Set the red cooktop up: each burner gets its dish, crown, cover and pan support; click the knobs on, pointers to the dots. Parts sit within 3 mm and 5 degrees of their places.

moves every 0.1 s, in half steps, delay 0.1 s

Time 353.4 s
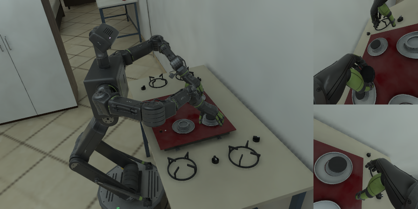C534 R551717513500600500598500482088t515496624i521598625m504599625r487598622l473596606e478652458 L529714574500600500415500553055t515488625i521418625m504418625r487424622l472423609e486655661

R567506403500538500500 L450494388e547494411
R565508406500536500500 L451500389e543496403
R560510413500532497500 L453502390e537500394
R547514431500526497500 L452506395e529506398
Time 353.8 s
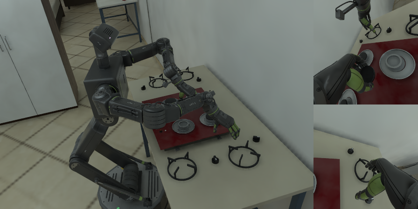C534 R565720492500600500590500457088t515496624i521598625m504599625r487598622l473596606e480655459 L519714550500600500415500553055t515488625i521418625m504418625r487424622l472423609e495654640

R532514452498518499500 L455512404e521512399
R516508477498510499500 L466518427e511514422
L476522451
L486514478
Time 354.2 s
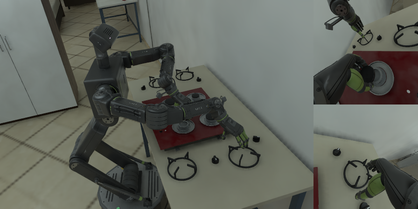C534 R570723485500600500586500449088t515496624i521598625m504599625r487598622l473596606e482657461 L512719533500600501415500553055t515488625i521418625m504418625r487424622l472423609e498657622

L495502494
hold
hold
hold
R497498500
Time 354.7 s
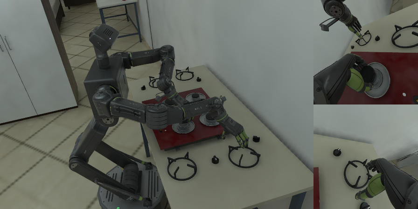C534 R570722486500600500586500449088t515496624i521598625m504599625r487598622l473596606e482657461 L511719532500600500415500553055t515488625i521418625m504418625r487424622l472423609e498658621

hold
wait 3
R498496503 L499498504
R498496506 L498498506
L498498506
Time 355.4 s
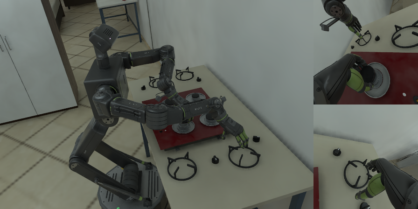C534 R570722486500600500586500449088t515496624i521598625m504599625r487598622l473596606e482657462 L511719532500600500415500553055t515488625i521418625m504418625r487424622l472423609e498658622

hold
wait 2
Rt500499500i500501500m500497500
Rt500497500i498503500m500479496r500491500l500499500
R498496503t500495499i496505499m501459481r501460488l502476503
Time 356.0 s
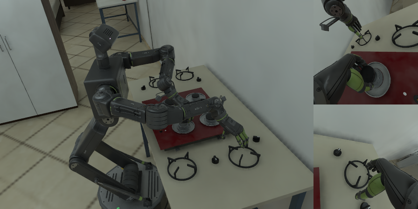C534 R570722486500600500586500449088t515495624i521599625m504597625r487598622l473596607e482657462 L511719532500600500415500553055t515488625i521418625m504418625r487424622l472423609e498658622

Rt500494499i495506499m502452459r502445464l506449488
Rt500495499i496504499m502468456r502457449l506447461
Rr501483460l504470454
Rr501497480l501494467
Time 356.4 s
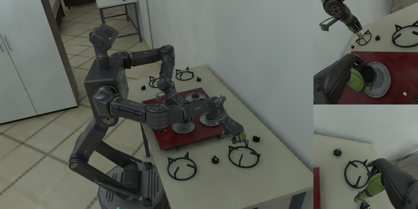C534 R570722486500600500586500449072t515488623i516605624m506544578r489541573l479537574e482657462 L511719532500600500415500553055t515488625i521418625m504418625r487424622l472423609e498658622

Rm500499496l500501489
Rt500502500i500496501r501500497l500501495 Lt499481497
R497514500t500511501i500483501r500500498e504500505 L496504502t500475495i500514499m501511498
R497534498t500516501i500484501 L493514503t501474495
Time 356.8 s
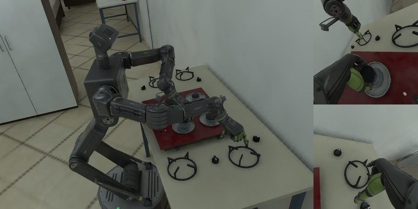C534 R570722486500600500586500449068t515490623i515602625m506544574r490540567l479539561e482657462 L511719532500600500415500553055t514488624i521418625m504418626r487424622l472423609e498658622

R500532497t500515501i500487500 L493520503t502473495i500515499m501512498r500502499l500501500
R498516499t500513500i500494500 L496518502i499515498
R497504500500500500500t500507500i500495500 L499514502
R496502502t500505500i500495500 L499512502
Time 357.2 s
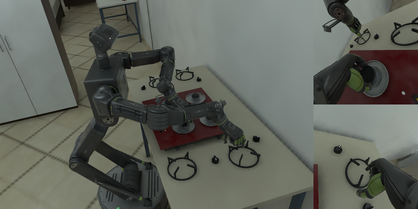C534 R570728486500600500586500449041t515508624i515585625m506543574r490540566l479539560e482659462 L511724532500600500415500553054t514487624i521418626m504418626r487426621l472424609e498661621

R497512500t500501500i500498500 L499506502
R499524502t500501500
R499524502
R498516503t500501500i500497500
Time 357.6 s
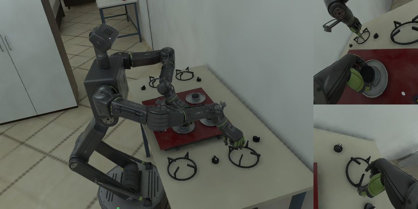C534 R570732485500600500586500449037t515511624i515583625m506543574r490540566l479539560e483661463 L511725532500600500415500553054t514487624i521419626m504418626r487426621l472424609e498662621

R498508503t500511500i500488500
R496504502 Lt503473495
Rt500511500i500489500
R497496500t500504499i500495499r500500499l500500499
